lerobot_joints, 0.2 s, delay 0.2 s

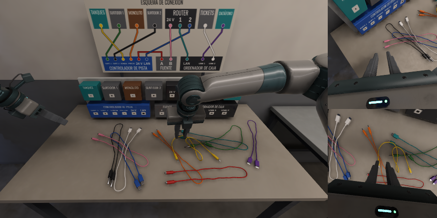R joints 104 28 -101 120 84 -79 88, 551 -73 152, 25 2 -97, 8 -100 1, 24. L joints 76 78 -64 110 91 -73 1, 594 450 197, 42 -25 -87, -50 -87 1, 30. Torso joints 648. Base. Head 0 36. Camera 140 1 590, 81 0 -59, 0 -100 0
{"right_j1.pos": 104.5, "right_j2.pos": 27.7, "right_j3.pos": -101.1, "right_j4.pos": 120.1, "right_j5.pos": 84.0, "right_j6.pos": -79.5, "right_j7.pos": 88.2, "right_grip.pos": 19, "left_j1.pos": 76.4, "left_j2.pos": 78.5, "left_j3.pos": -64.4, "left_j4.pos": 109.7, "left_j5.pos": 91.4, "left_j6.pos": -73.1, "left_j7.pos": 1.1, "left_grip.pos": 23, "t1.pos": 647.9, "forward.pos": 0.0, "left.pos": 0.0, "turn_left.pos": 0.0, "pan.pos": -0.1, "tilt.pos": 36.0}

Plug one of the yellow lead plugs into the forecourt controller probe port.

{"right_j1.pos": 101.4, "right_j2.pos": 12.6, "right_j3.pos": -98.7, "right_j4.pos": 107.0, "right_j5.pos": 84.5, "right_j6.pos": -75.5, "right_j7.pos": 70.3, "right_grip.pos": 19, "left_j1.pos": 80.2, "left_j2.pos": 58.7, "left_j3.pos": -70.6, "left_j4.pos": 99.4, "left_j5.pos": 80.3, "left_j6.pos": -80.3, "left_j7.pos": 16.7, "left_grip.pos": 23, "t1.pos": 647.9, "forward.pos": -0.1, "left.pos": -0.1, "turn_left.pos": 0.0, "pan.pos": -0.2, "tilt.pos": 36.0}
